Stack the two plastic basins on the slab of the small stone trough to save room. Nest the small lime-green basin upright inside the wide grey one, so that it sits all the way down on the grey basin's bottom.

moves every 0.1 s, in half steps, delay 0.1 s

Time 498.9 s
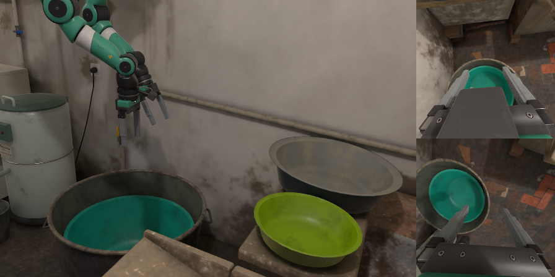C521 R436611526502600501473502404080e391508521 L454610578542588478453500412080e387516613

hold
R501500498 L501498498497498500500
R502500494501502496500 L505494493494494501500
R504502488500504493500 L509488487492488501500
R504502481501506488500 L513482478486484502500
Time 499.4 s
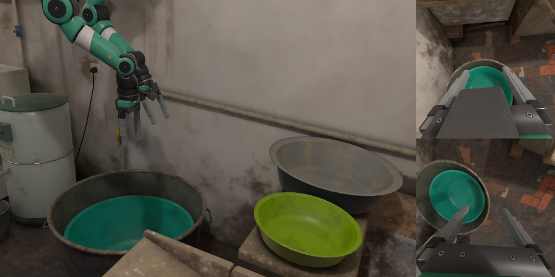C521 R436611525503600501472502404080e390508521 L455609577543587477455498411080e387516613

R506498475500508483500 L516474470482478504500
R505494469501510478500 L520468462477472505500
R502488462500514476500 L520464458474470506500
R500480458500514473500 L520464458474468506500
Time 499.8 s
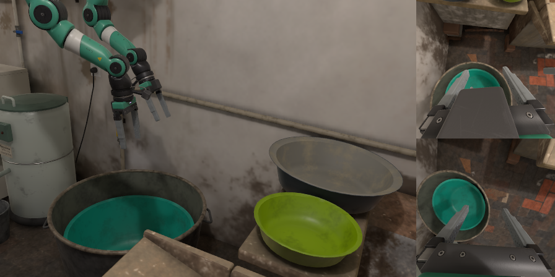C521 R437611521514599501467506406080e382512519 L458604571544586473469486406080e388516614

R496470458499514470500 L519464457473470507500
R490460459498514472500 L516462457473470507500
R486450458496516470500 L514460456471470509500
R483442458496516470500 L513460458471470509495
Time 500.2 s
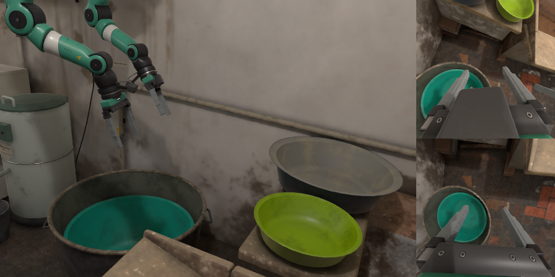C521 R436605513531595499460512409080e366516517 L461598564546583467489468406080e389516614

R477436459496514470500 L511460457470472511500
R476428461495514472500 L509460457470472511491
R475422463495514472500 L507458456470472511500
R473416466494514474500 L504460456471472514495
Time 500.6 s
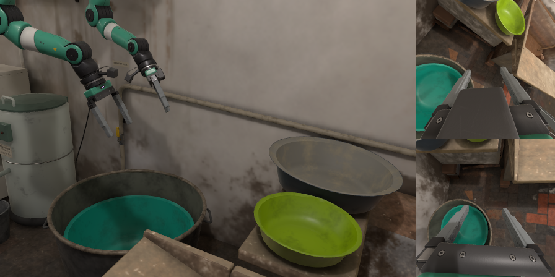C521 R432592505548588493455518413080e348517519 L463590556547579461509451413071e390516614

R470416469493514475500 L503458458471474514500
R471414472493514475500 L503458458470474515495
R473416476493512478500 L500458458470474515500
R473418479495510479500 L499458457471474516496
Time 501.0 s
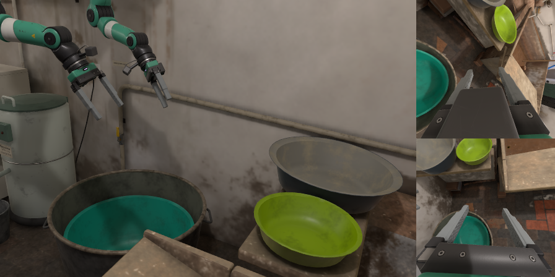C521 R427576500560579485450522416080e334514523 L464582548547575454528438427061e391516614

R477428481494508484500 L497458459472478515500
R480438486495508487500 L496462465475480514495
R485454490495506489500 L497472473481486513500
R490466493497504490500 L497480480486490510500
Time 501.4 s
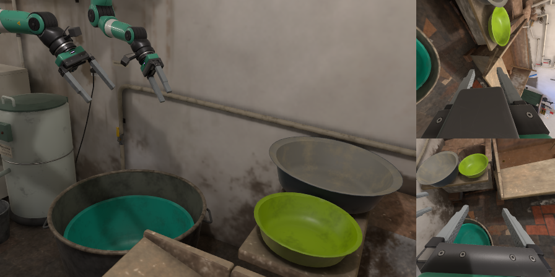C521 R422563497567572480448525418080e324511527 L463575541547572449544431443052e392516615

R493480495 L498488489491494506500
L499494494
hold
hold
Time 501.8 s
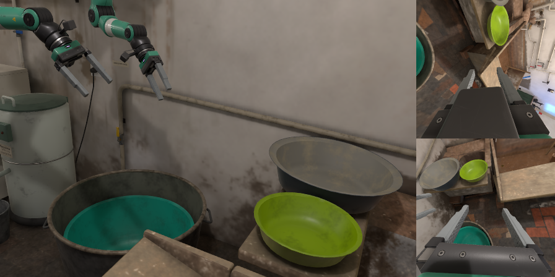C521 R421560496569569478448525418080e321509529 L463573539547571447549429449052e393516614

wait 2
R500506500 L500506500
R500516500e501516498 L500516500e499516502
R500526500e501530498 L500526500e499528502
R500538500e501542498 L500536500e499542502
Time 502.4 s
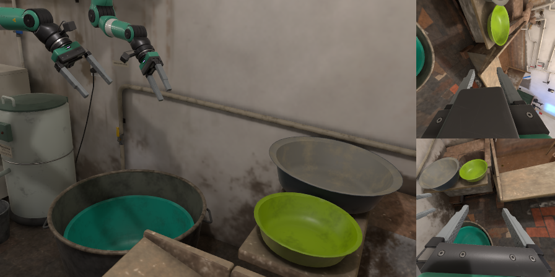C521 R421561496569569478448525418080e322510529 L463574539546571447549429449052e393517614

R500546500e501546498 L500546500e499546502
R500558500e501550498 L500558500e500550500
R500560500e501552498 L500560500e501550498
R500558500e501550498 L500558500e500550500
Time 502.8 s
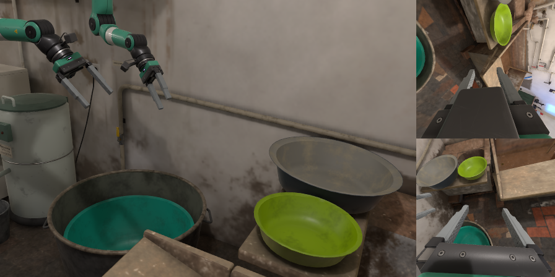C521 R421569496568569478448525418080e322518529 L463583539546571447549429449052e393525614

R500552500e501550498 L500554500e500548500
R500546500e500548500 L500548500e499548502
R500546500e500548500 L500546500e499548502
R500550500e500548500 L500548500e499548502
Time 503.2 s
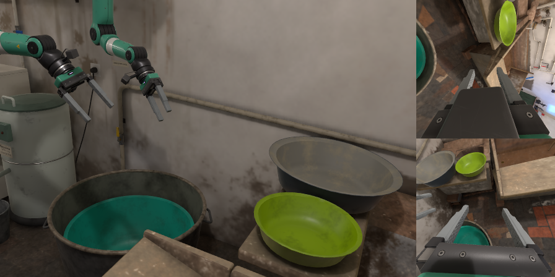C521 R421579496569569478448525418080e322527529 L463593539547571447549429449052e393534614

R500550500e500548500 L499548502e499548502
R500546500e500548500 L500546500e499548502
R500546500e500548500 L500546500e499548502
R500550500e500548500 L500550500e500548500
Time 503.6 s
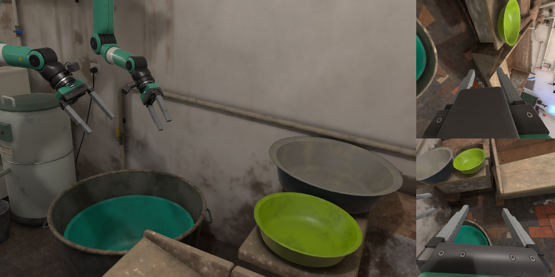C521 R421588496569569478448525418080e322536529 L463601539547571447549429449052e393543614

R500548500e500548500 L500548500e500548500
R500548500e500548500 L500548500e500548500
R500546500e500548500 L500548500e500548500
R500548500e500548500 L500548500e500548500
